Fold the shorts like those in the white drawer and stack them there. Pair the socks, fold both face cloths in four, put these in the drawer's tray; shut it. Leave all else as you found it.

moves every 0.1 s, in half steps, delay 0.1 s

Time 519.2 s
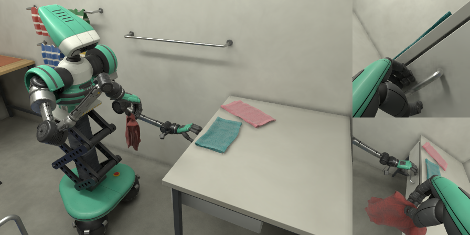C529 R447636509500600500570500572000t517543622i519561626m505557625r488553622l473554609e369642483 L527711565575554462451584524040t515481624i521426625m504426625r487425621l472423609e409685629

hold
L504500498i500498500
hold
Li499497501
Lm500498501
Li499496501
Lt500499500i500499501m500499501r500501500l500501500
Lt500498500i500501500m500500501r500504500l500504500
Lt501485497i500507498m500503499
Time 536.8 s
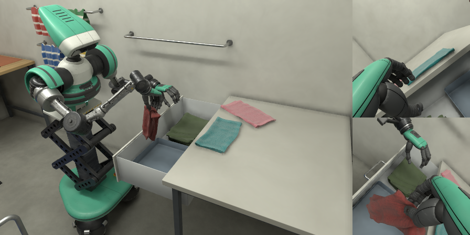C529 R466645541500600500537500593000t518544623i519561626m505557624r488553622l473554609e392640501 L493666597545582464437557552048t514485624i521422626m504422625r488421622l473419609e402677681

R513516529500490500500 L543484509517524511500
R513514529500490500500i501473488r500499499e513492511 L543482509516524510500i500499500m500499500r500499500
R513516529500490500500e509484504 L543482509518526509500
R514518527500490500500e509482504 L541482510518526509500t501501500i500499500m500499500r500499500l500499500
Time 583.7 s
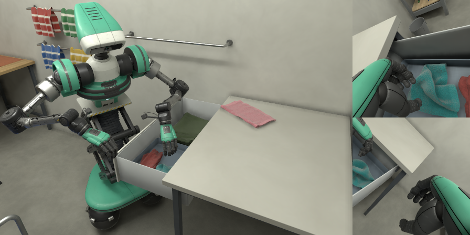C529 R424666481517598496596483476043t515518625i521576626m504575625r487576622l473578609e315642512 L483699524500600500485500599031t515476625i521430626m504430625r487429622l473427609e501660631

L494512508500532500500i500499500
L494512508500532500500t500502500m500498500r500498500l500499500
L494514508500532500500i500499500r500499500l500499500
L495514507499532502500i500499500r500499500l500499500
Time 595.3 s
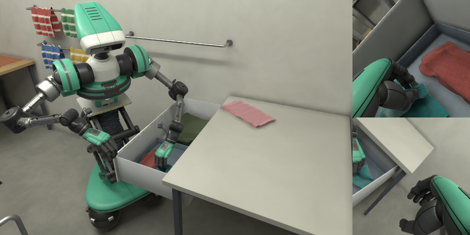C529 R424666481517598496596483476043t515518625i521576626m504575625r487576622l473578609e315642512 L476722525498600498565503576001t517457622i521441625m504442625r487447622l473445610e499662625

L497488483496494502500
L497488483496494502500t502480491
L497488480496494502500m500508497
L495490479496492502500l500501500
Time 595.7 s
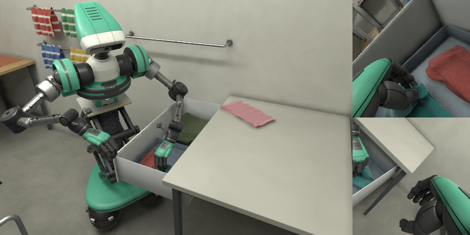C529 R424666481517598496596483476043t515518625i521576626m504575625r487576622l473578609e315642512 L476720522497600495561506579000t517457622i521441625m504442625r487447622l473445610e499663624

L495492479496492502500i499517494
L497494480495492504500t502480490
L497498480495494504500t502479490
L495500482496492502500i499517493r500501500l500501500
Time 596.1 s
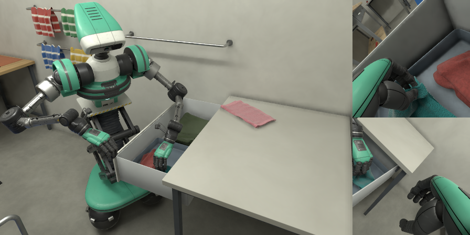C529 R424666481517598496596483476043t515518625i521576626m504575625r487576622l473578609e315642512 L475718517495599491556510582000t517457622i521441626m503442625r487447622l473446610e498663622

L496502482496492502500e499500492
L495504482495492504500m501508496
L496508482495492504500
L495512482495492504500
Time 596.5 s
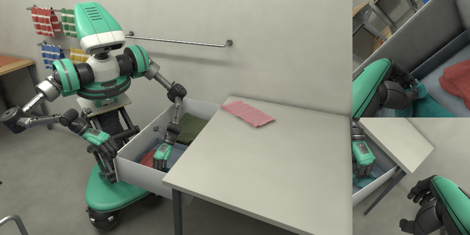C529 R424666481517598496596483476043t515518625i521576626m504575625r487576622l473578609e315642512 L474719513493599488551514585000t517457622i522441626m504442625r487448622l473446610e497664620

L496512485494492501500
L498510489496494499500
L499506492497496500500
hold
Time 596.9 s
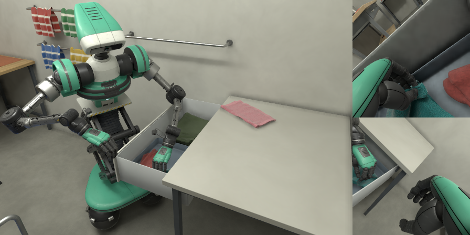C529 R424666481517598496596483476043t515518625i521576626m504575625r487576622l473578609e315642512 L474721510492599485547517587000t517456622i522441626m504442625r487448622l473446610e495666619

hold
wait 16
L497504500
L496508499500498500500t504469482i498524490m501512495
L494512498t505465478i498526488m501513494
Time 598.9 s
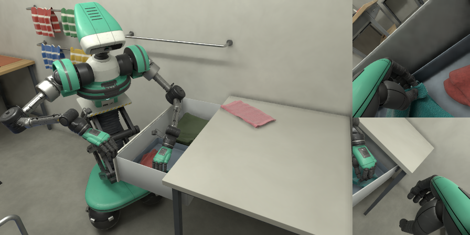C529 R424666481517598496596483476043t515518625i521576626m504575625r487576622l473578609e315642512 L473722509492598484546517587000t517456622i522441626m504442625r487448622l473446610e495666619

L495512497500498500500
L496510499500498500500t506464477i499527487m501513493r500501500l500501500
L496506499
L496502499500498500500m501514493
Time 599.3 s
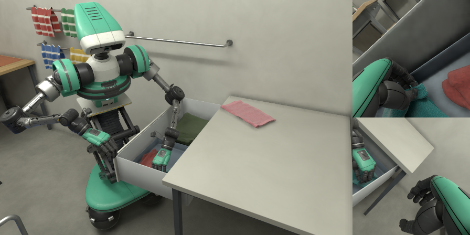C529 R424666481517598496596483476043t515518625i521576626m504575625r487576622l473578609e315642512 L472724509492598484545517588000t516456622i521441626m504443626r487449622l473447610e494667619

L498500499500496500500t505465478
L500496500t503475486i497519491m500509495r500497500l499497500
L500492500t500493497i498510497m500504498r500495500l499495500
L500490500t499513502i499496499m500494500r500489500l501491500
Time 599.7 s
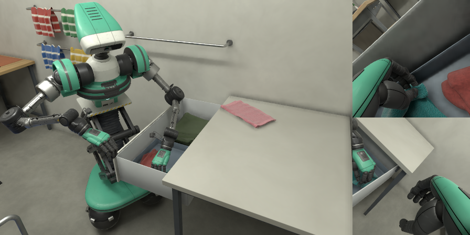C529 R424666481517598496596483476043t515518625i521576626m504575625r487576622l473578609e315642512 L472724509493598484543517588000t516456622i522441626m504443626r487449622l473447610e493667619

L502490501t499510503i500501500m500499500r500494500l500494500
L502492501t499515502i500495499m500494500r500492500l500493500
L500494503t500515501i500490500m500490500r500489500l500492500
Li500489500m500489500r500489500l500491500
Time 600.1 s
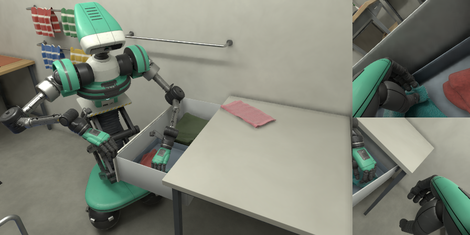C529 R424666481517598496596483476043t515518625i521576626m504575625r487576622l473578609e315642512 L472723509493598484543517588012t515467625i521440626m504439625r487439622l473438610e494667619

Lt500506500l500491500
L500500500
hold
hold
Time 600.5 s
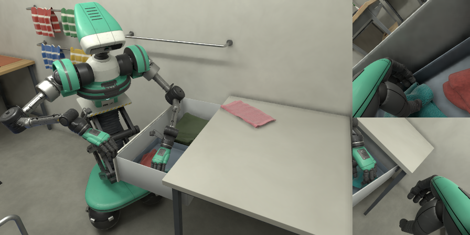C529 R424666481517598496596483476043t515518625i521576626m504575625r487576622l473578609e315642512 L472722509493598484543517588034t515478625i521429626m504429625r487429622l473427610e494667619

hold
L500488500
L500474503503498500500t500501500i500499500r500499500l500499500
L504462505503496500500
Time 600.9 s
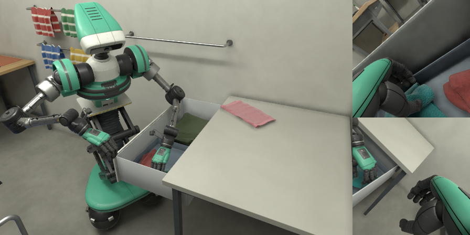C529 R424666481517598496596483476043t515518625i521576626m504575625r487576622l473578609e315642512 L472721509493599484543517588034t515478625i521429626m504428625r487428622l473426610e494667619

L503454507506494499500i500499500m500499500r500499500
L506452509506492499500
L506454512506488499500t500501500i500499500m500499500r500499500l500499500
L508456516507484497500
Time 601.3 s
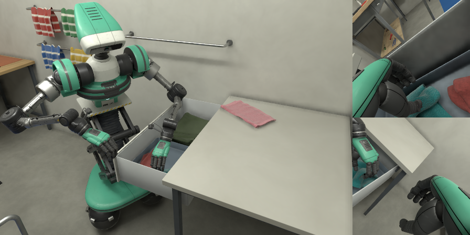C529 R424666481517598496596483476043t515518625i521576626m504575625r487576622l473578609e315642512 L473710511494599488537513592036t515479625i521428626m504427626r487427622l473425610e498663621

L512456518507480497500i500499500m500499500r500499500l500499500
L513458519507480497500
L515462523507480497500t500501500i500499500m500499500r500499500l500499500
L518460527506480499500
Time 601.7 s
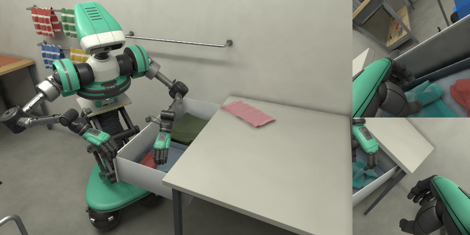C529 R424666481517598496596483476043t515518625i521576626m504575625r487576622l473578609e315642512 L476701516498600492524508597038t515479625i521427626m504426626r487426622l473424610e500661625

L519464528506480499500t500501500m500499500l500499500
L516472526507484497500
L513478519506488499500
L509488511
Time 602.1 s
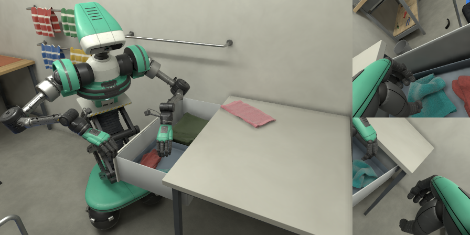C529 R424666481517598496596483476043t515518625i521576626m504575625r487576622l473578609e315642512 L479696521499600496513504599039t515480625i521426626m504426626r487426622l473424610e502659628

hold
hold
hold
hold
L503500500501492498500m500501500
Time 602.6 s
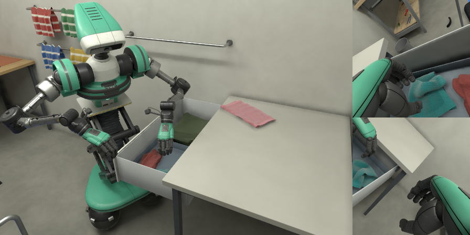C529 R424666481517598496596483476043t515518625i521576626m504575625r487576622l473578609e315642512 L480695522499600496511504599039t515480625i521426626m504426626r487426622l473423610e503658629

L507500500501484498500t500499500i500501500m500502500r500501500l500501500
L510502503502476501500
L513504502502470501500r500502500
L514508500501466498500t501494499i500504499m500502499l500502500
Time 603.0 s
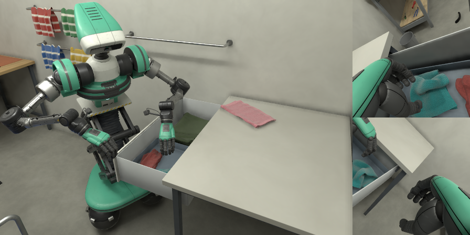C529 R424666481517598496596483476043t515518625i521576626m504575625r487576622l473578609e315642512 L482695522499600497497503600037t515480625i521427626m504427626r487426622l473424610e502659629

L514510500501466498500t500497500i500503500m500502500r500502500l500501500
L514514500502466501500t500494499i500504499m500502499l500502500
L514514500502466501500t500499500i500501500m500502500r500502500l500501500e492508494
L514516500501468498500t500496500i500502500l500503500
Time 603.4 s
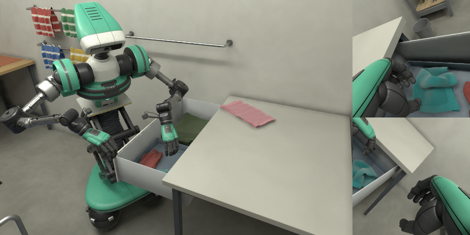C529 R424666481517598496596483476043t515518625i521576626m504575625r487576622l473578609e315642512 L485698522499600498472501596029t515474624i521431625m504430625r487429622l473426610e500662628

L514516500501468498500t501490498i500505499m500503500r500502500l500503500
L513520502503466500500t500499500i500501500m500501500
L513520502501466498500t500494498i500504499m500503499r500502500l500502500
L512520501501468498500t499505501i500499501m500501500
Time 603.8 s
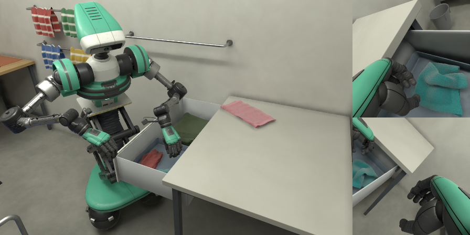C529 R424666481517598496596483476043t515518625i521576626m504575625r487576622l473578609e315642512 L488702522500600500450500586022t515469623i521434625m504432625r487431622l473429610e498664626

L512520501501468498500
L510526500501466498500
L512532501500466500500
L509536501500468500500
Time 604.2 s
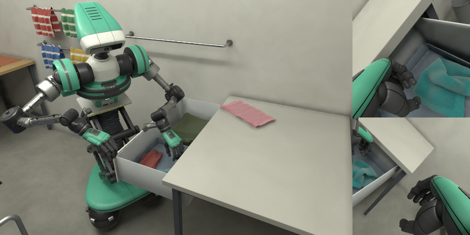C529 R424666481517598496596483476043t515518625i521576626m504575625r487576622l473578609e315642512 L491707522500600500430500571025t515473624i521433626m504433625r487432622l473430610e494668624

L509536501500468500500
L510538500501468498500
L511538498501468498500e482512480
L516534494500476500500
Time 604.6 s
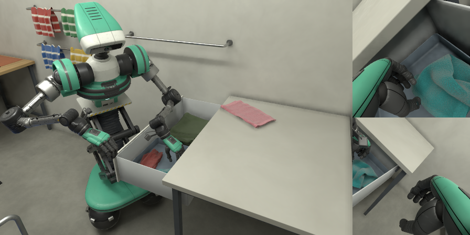C529 R424666481517598496596483476043t515518625i521576626m504575625r487576622l473578609e315642512 L493715523500600501415500553025t515473624i521433626m504433625r487432622l473430610e488672620

L521530491498486499500
L521524491
L519516491
L512506494500500500500
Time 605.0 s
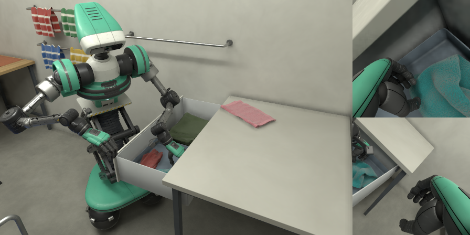C529 R424666481517598496596483476043t515518625i521576626m504575625r487576622l473578609e315642512 L497722521500600500410500544025t515473624i521433626m504433625r487432622l473430610e486673617

L504502498
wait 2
Lt500501500i500499500m500499500
L504500498
L506500495t500502500i500499500r500499500l499499500
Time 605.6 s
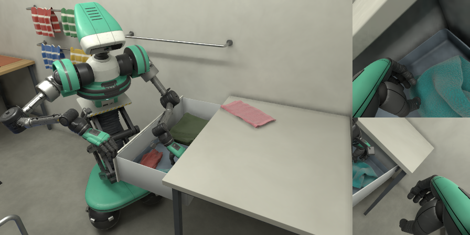C529 R424666481517598496596483476043t515518625i521576626m504575625r487576622l473578609e315642512 L498722520500600500410500544025t515473624i521433626m504433625r487432622l473430610e486673617

L509500494i500499500
L509502494i500499500m500499500r500498500l500498500
L509504494500500503500i500499500
L508504496t501502500i500498500m500498500
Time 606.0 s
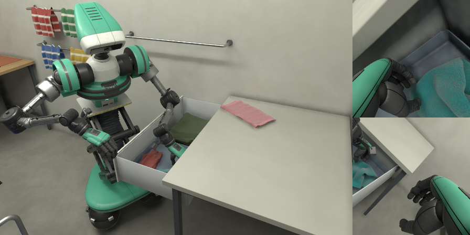C529 R424666481517598496596483476043t515518625i521576626m504575625r487576622l473578609e315642512 L500723519500600500410500544028t514475624i521432626m504432625r487431622l472429610e486673616

L507504497r500499500
L505506496i500499500
L505506496
L504508498500500503500
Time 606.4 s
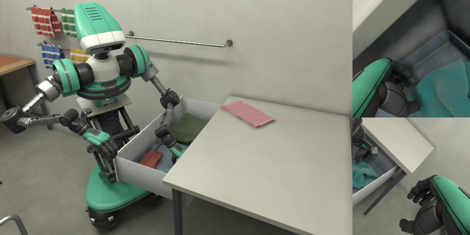C529 R424666481517598496596483476043t515518625i521576626m504575625r487576622l473578609e315642512 L502724518499600501410498544032t515477624i521430626m504430625r487429622l473428610e486672615

L504508498
L504510498
L503510500
L500510500
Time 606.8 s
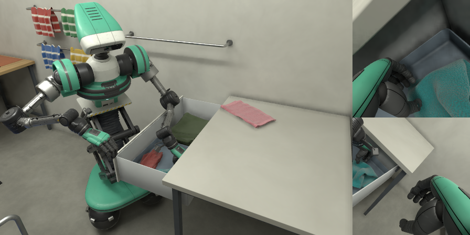C529 R424666481517598496596483476043t515518625i521576626m504575625r487576622l473578609e315642512 L503726518497600501410497544032t515477624i521430626m504430625r487429622l473428610e486672614

L500510500
L500510500
L499510502502498501500
L499510502
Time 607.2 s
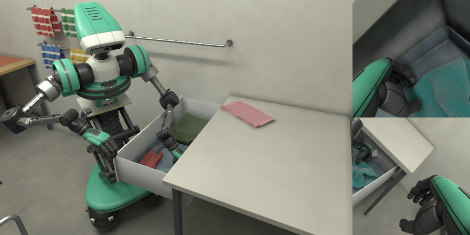C529 R424666481517598496596483476043t515518625i521576626m504575625r487576622l473578609e315642512 L503728518497600501410497544032t515477624i521430626m504430625r487429622l473428610e485673614

L500508500500500500500
hold
hold
hold
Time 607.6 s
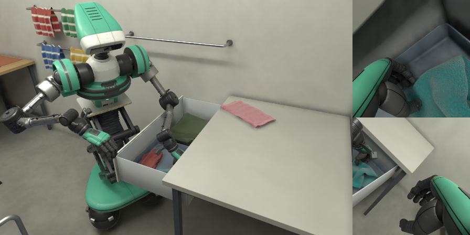C529 R424666481517598496596483476043t515518625i521576626m504575625r487576622l473578609e315642512 L503730518497600502410497544032t515477624i521430626m504430625r487429622l473428610e485673613

L500502500t500499501
Lt500500501i500501500r500501500l500501500
L500502500t500493499i500505499m500501500r500506500l500506500
L502502501t501486496i500508498m500504499r500507500
L502504501t501486496i500508498l500505500
Lt501492498i500504499r500503500
L500502500t500498500i500502500m500501500l500502500
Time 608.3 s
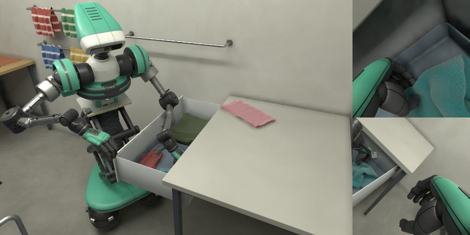C529 R424666481517598496596483476043t515518625i521576626m504575625r487576622l473578609e315642512 L503730518497600502410497544018t516467622i521436624m504432624r487436622l473434610e485673614

L500502500
Lm500502500r500501500
Lt500498500i500502500r500502500l499501500
L500502500t500494499i500504500m500504500
Lt500491498i500506499l500502500
Lt501482494i499510497m500507498r500502500
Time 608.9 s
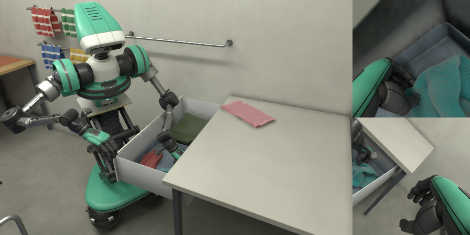C529 R424666481517598496596483476043t515518625i521576626m504575625r487576622l473578609e315642512 L503731518497600501410497544015t516466623i521438625m504434625r487438622l472436610e485673613

Lt501481493i499511496m500507498r500503500l500503500
L500502500i499511496
Lt501484494m501506499r500502500l500503500
Li500512497r500502500
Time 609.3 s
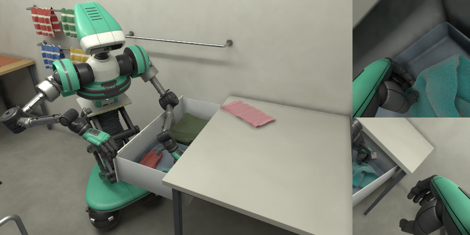C529 R424666481517598496596483476043t515518625i521576626m504575625r487576622l473578609e315642512 L503731518497600501410497544006t516460622i521440624m504438624r487441622l472439610e485673613

Lt501484493
Lt501483493i500513496m500506498r500502500l500502500
Lt501482493i499513496m500507498r500502500
Ll500502500
Li499514495r500502500
Lt501481492i499515495m500507497r500502500l500502500
hold
Lt501480492
Lm501507497r500501500l500501500
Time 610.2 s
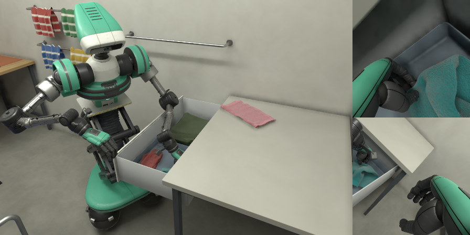C529 R424666481517598496596483476043t515518625i521576626m504575625r487576622l473578609e315642512 L503731518497600501410497544004t516460623i521441626m503441625r487446622l473444610e485673613

L499500502i499515494
L496492502i499516494m501508497r500501500l500501500
L494482505500502500500t501480491
L489470509498502499500
L486462512500504497500t501479491r500501500e514494515
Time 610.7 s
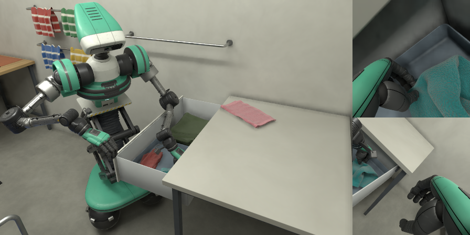C529 R424666481517598496596483476043t515518625i521576626m504575625r487576622l473578609e315642512 L502728518497600501411497545004t516460623i521441626m504442625r487447622l473445610e485673614

L484460516500506497500e514492518
L485460518500506497500l500501500e513494519
L485460518498506499500
L487462518500508500500
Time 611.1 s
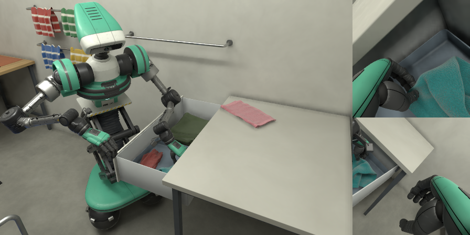C529 R424666481517598496596483476043t515518625i521576626m504575625r487576622l473578609e315642512 L499720522500600500412500548004t517460623i521441626m504442625r487448622l473446610e488672618

L487460518500510500500t501479491
L487460518500512500500
L490458517502512501500
L493458517502512501500
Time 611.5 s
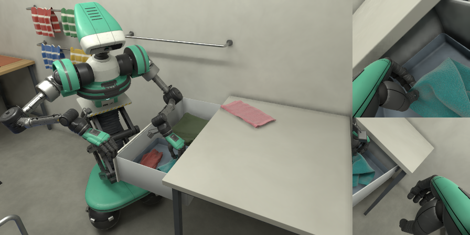C529 R424666481517598496596483476043t515518625i521576626m504575625r487576622l473578609e315642512 L496711525500600500416500555004t517460623i521441626m504442625r487448622l473446610e491671623

L493458517500512500500i499517494
L491458516500512500500
L494456515500512500500
L497456515502512501500m500508497r500501500e520480514
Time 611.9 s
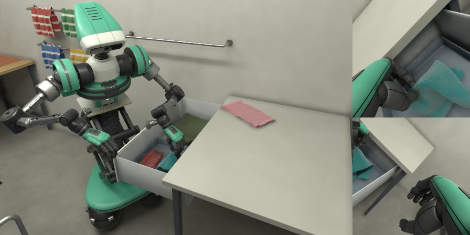C529 R424666481517598496596483476043t515518625i521576626m504575625r487576622l473578609e315642512 L494702529500600500421500562003t517460623i521441626m504442625r487448622l473446610e494669626

L497458515502512501500t501478490e521480512
L497458515500510500500l500501500
L497458515499510502500
L498456513500510500500
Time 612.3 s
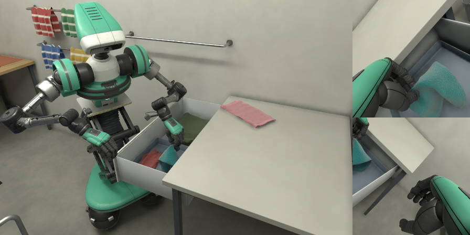C529 R424666481517598497596483476043t515518625i521576626m504575625r487576622l473578609e315642512 L493693532500600500427500568003t518460623i521441626m504443625r487449622l473447610e497665629

L497456515500510500500
L498456516502510501500
L500456514502510501500
L500456514500510500500
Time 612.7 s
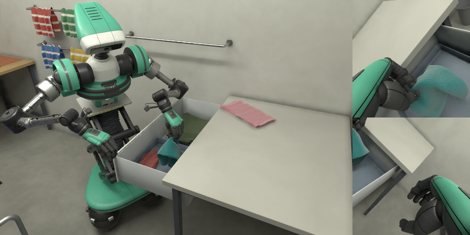C529 R424666481517598496596483476043t515518625i521576626m504575625r487576622l473578609e315642512 L493684535500600500432500573003t518460623i520441626m504443625r487449622l473447610e500662631

L501458513500510500500
L501456513500508500500
L501454513500510500500
L502458514500510500500
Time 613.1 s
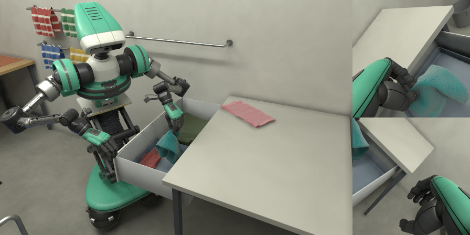C529 R424666481517598496596483476043t515518625i521576626m504575625r487576622l473578609e315642512 L493674538500600500437500578003t518460623i520441626m504443625r487449622l473447610e502659632

L502464511502508501500
L501472508500506503500
hold
L502496501
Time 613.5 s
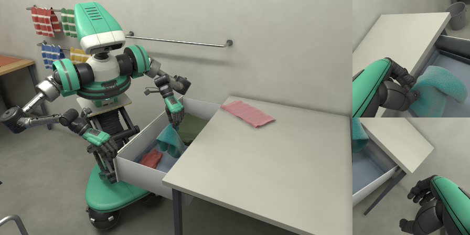C529 R424666481517598496596483476043t515518625i521576626m504575625r487576622l473578609e315642512 L493667540499600500442499581003t518460623i520441626m504444625r487449622l473447610e504656633

hold
L500498500
hold
hold
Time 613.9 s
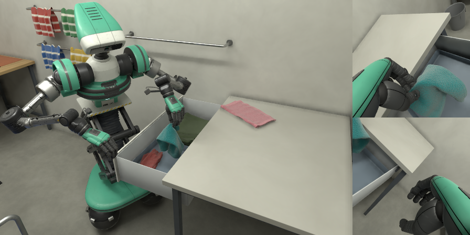C529 R424666481517598496596483476043t515518625i521576626m504575625r487576622l473578609e315642512 L494667540499600500442499581003t518460623i520441626m504444625r487449622l473447610e504656633

hold
hold
hold
hold
